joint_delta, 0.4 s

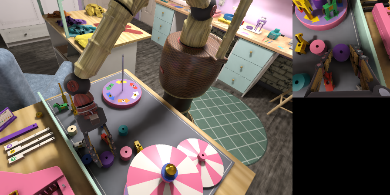R joints -28 56 21 59 52 50 60, 642 504 43, -21 58 -79, 94 34 0, 50. Torso joints 246. Camera 638 780 618, -29 -66 -70, -95 29 12

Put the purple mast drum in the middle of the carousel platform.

R502470500520494507509492
